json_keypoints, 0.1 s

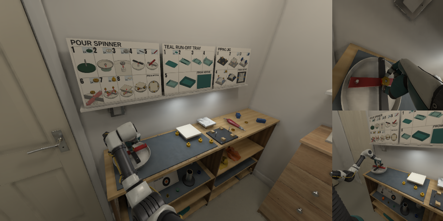R 634 -238 101, 0 0 -100, 87 -49 0, 12, tips 12 27 124, 18 64 125, 7 45 63, -10 43 56, -22 42 51. Base. Head -38 24. Camera 85 -59 618, 71 -56 -44, -61 -79 2
{"arm": {"points": [633.9, -237.5, 220.5, 620.4, -229.9, 100.5, 648.4, -245.8, 100.6], "thumb": [12.1, 27.1, 123.8], "index": [17.9, 63.9, 124.7], "middle": [6.9, 44.5, 62.8], "ring": [-9.8, 42.9, 56.2], "little": [-21.9, 42.0, 50.9]}, "base": [0.0, 0.0, 0.000], "head": [-0.655, 0.419]}

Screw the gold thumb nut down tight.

{"arm": {"points": [634.5, -237.2, 220.5, 626.3, -232.5, 100.5, 643.7, -242.4, 100.6], "thumb": [16.4, 37.6, 120.8], "index": [17.8, 54.4, 121.8], "middle": [6.9, 44.6, 62.7], "ring": [-9.9, 43.1, 56.1], "little": [-21.5, 41.8, 51.3]}, "base": [0.1, -0.1, 0.000]}
